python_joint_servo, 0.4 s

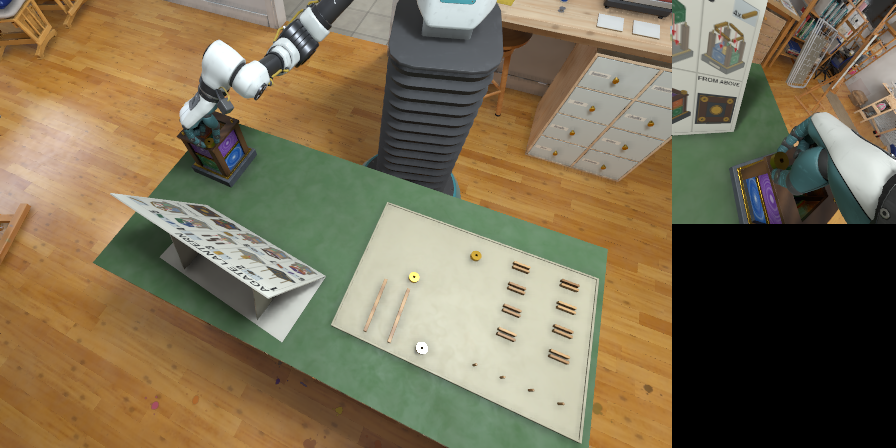R joints 25 45 89 12 -92 52, 477 -585 170, -1 -2 -100, 49 -87 1, 10, tips 13 29 125, 18 63 125, 7 45 74, -10 41 66, -21 40 60. Torso joints 352. Base. Camera 996 -111 823, -45 -13 -88, -20 98 -4
arm.servo_j([0.444, 0.783, 1.549, 0.207, -1.600, 0.912])
arm.gripper.move(0.010)
arm.move_thumb(0.013, 0.029, 0.125)
arm.move_index(0.018, 0.063, 0.125)
arm.move_middle(0.007, 0.045, 0.074)
arm.move_ring(-0.010, 0.041, 0.066)
arm.move_little(-0.021, 0.040, 0.060)
torso.move(0.352)
base.move(0.000, 0.000, 0.000)

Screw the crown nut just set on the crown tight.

arm.gripper.move(0.018)
arm.move_thumb(0.013, 0.024, 0.125)
arm.move_index(0.017, 0.068, 0.125)
arm.move_ring(-0.010, 0.041, 0.065)
